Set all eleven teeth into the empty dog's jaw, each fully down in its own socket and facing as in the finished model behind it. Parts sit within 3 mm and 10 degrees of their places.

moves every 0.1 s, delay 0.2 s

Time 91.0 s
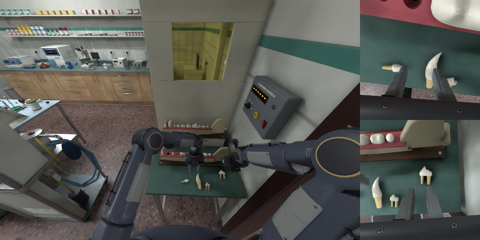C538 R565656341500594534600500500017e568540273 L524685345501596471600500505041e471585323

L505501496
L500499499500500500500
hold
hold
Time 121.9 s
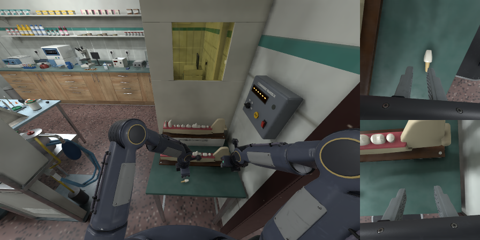C538 R565656342500594534600500500046e570540273 L504685339502600500518500402023e459566314

hold
hold
L500512500500501500500
L501523501
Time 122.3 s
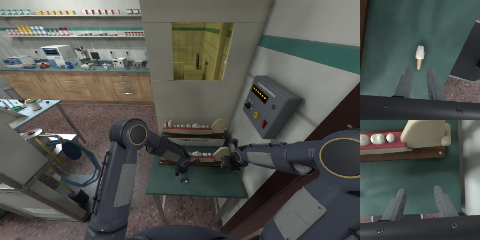C538 R565656342500594534600500500046e570540273 L503686337502600500521500402023e459566314

L500525501
L500519500
L499511499500500500500
hold
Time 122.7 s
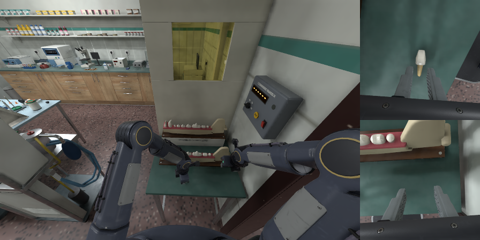C538 R565656342500594534600500500046e570540273 L503695338502600500520500402023e463571318

hold
L499499499500500500485
hold
hold
hold
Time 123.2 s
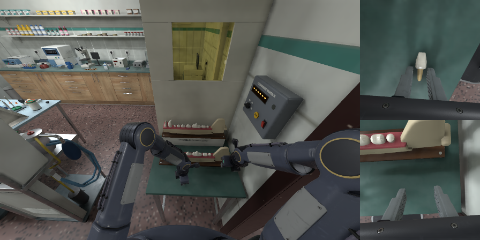C538 R565656342500594534600500500046e570540273 L503697338502600500520500402023e464572318

hold
hold
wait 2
L500487500
L499473501501500498500
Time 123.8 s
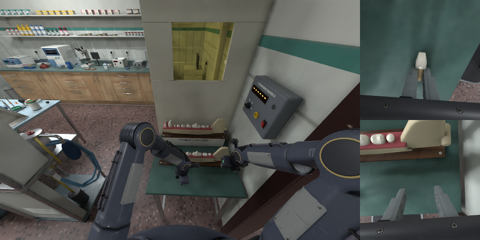C538 R565656342500594534600500500046e570540273 L503697338502600500520500402008e464572318

L499460504502500494500
R497498499499500500484 L497456506503500489500
R488495502498499502500 L497459509503500485500
R476490505496497504500 L497468511503500483500
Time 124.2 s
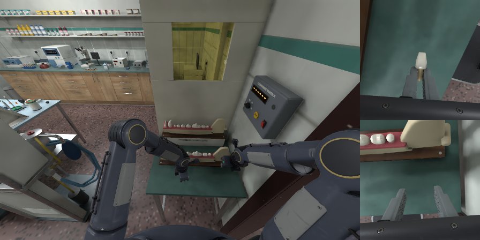C538 R564656342500594534600500500046e570540273 L503682339510600502520501402008e453564313

R464486509494496507500 L497473512503500482500
R455482511492494510500 L497473512503500482500
R451480512491493511500 L497473511504500482500
R451480512491493511500 L497473511504500481500
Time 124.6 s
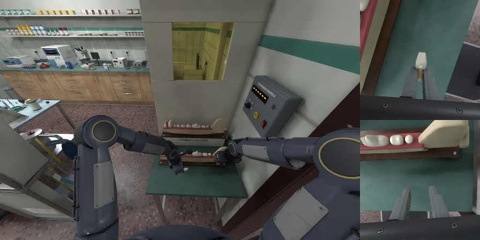C538 R551651345489596526599510505030e570541275 L502670344534594507520500402008e434561310

R451480512491494511500 L497473512504500481500
R450480512491494511500 L497473512503500481500
R450479512491493511500 L497472511503500482500
R451479512491493511500 L497472511503500482500
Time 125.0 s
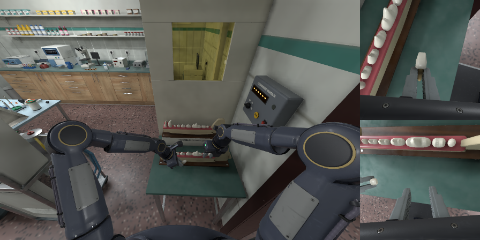C538 R531643351473596511596525512030e568543282 L501659349557582512520500402008e414566306

R452479511492493510500 L497472511504500482500
R454480511492494510500 L497472511504500482500
R462484509493495509500 L497477509503500485500
R472488506495496507500 L498482506502500489500
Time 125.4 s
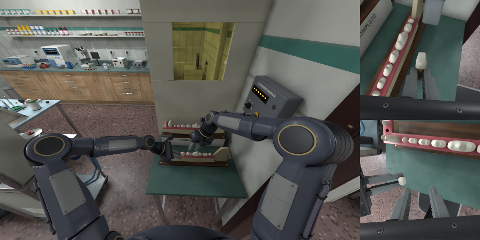C538 R511635355460591496590540517030e564547292 L500648354575564516520501402008e398577302

R486493502 L500490503501500494500
hold
R501499499
hold
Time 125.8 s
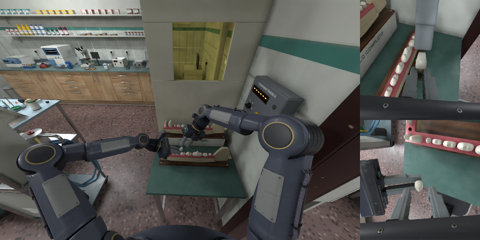C538 R504631357454589490587546518030e562550297 L499643356581556517520500402008e393583301

hold
hold
R501500499
R502500499 L501500498
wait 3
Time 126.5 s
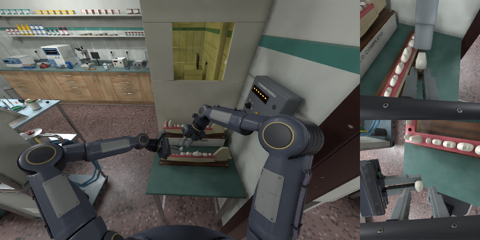C538 R504632357454588491587547518030e562550297 L499643356581556517520500402008e393583301

R495508497
R490517495499500501500
R489519495
R492514497
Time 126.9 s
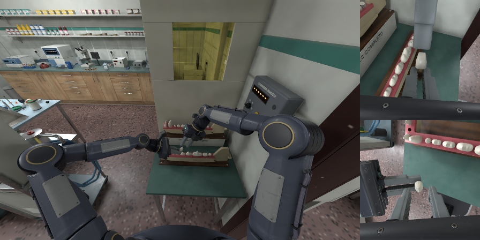C538 R503634357454588491587547518030e561551298 L499643356581556517520500402008e393583301

R495507497
hold
hold
R501499499501500500482
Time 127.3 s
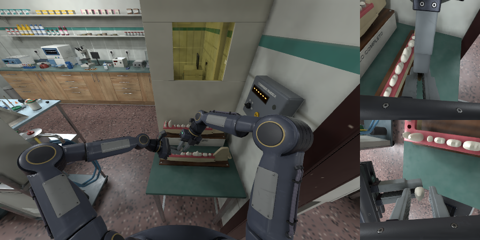C538 R500639356454588490586547517030e560552300 L499643356581556517520500402008e393583301

hold
R501500499500500500500
hold
hold
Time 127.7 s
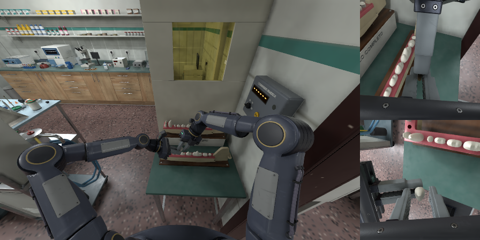C538 R500639356454588490586547518030e560552300 L499643356581556517520500402008e393583301

hold
R501499499
hold
L500499499500500500514
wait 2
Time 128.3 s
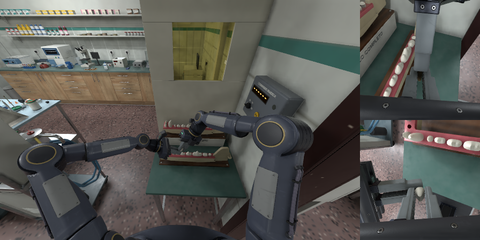C538 R500639356454588490586547518015e560552300 L499643356581556517520500402008e393583301

hold
L499498498
L490492497
R499499500 L479487495500498500500
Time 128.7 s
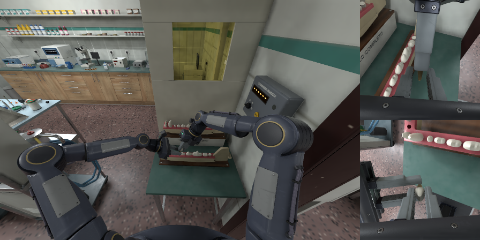C538 R500639356454588490586547518015e560552300 L499643356581556517520500402022e393583301

R496498505501502497500 L471491494498493502500
R490499511501503493500 L470498494495487504500
R479506519501505489500 L471504494493484505500
R469515526501507486500 L473507494493483506500
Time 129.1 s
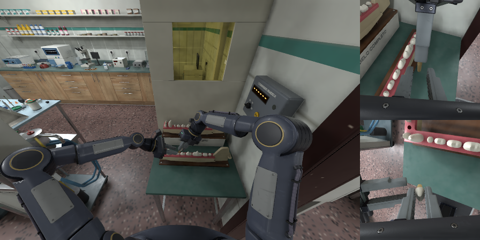C538 R499639358456589491588545516015e557552301 L490640354579558521527498404022e389577291

R464520529502508483500 L474508495493483506500
R462520529502508483500 L474508495493482506500
R463519528502508483500 L475508494493482506500
R464521528502508484500 L475508494493482506500
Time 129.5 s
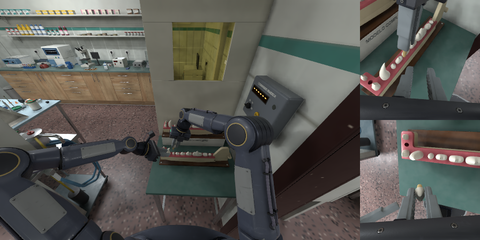C538 R486645368475597495596525508015e535561309 L479643352567566533550492413022e393565282

R469528524502507486500 L475507494493483506500
R477535518502505489500 L474508494493483506500
R487534510502503493500 L475507493493483506500
R496528504 L475507493493482506500
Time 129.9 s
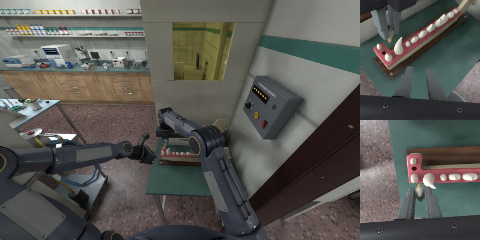C538 R472655379496600498600504498015e514582315 L468646350552575541570489430022e402554275

R500515501 L475507492493482506500
R501506499 L474508492493483506500
R501500499 L473507493493483506500
L473507493493482506500
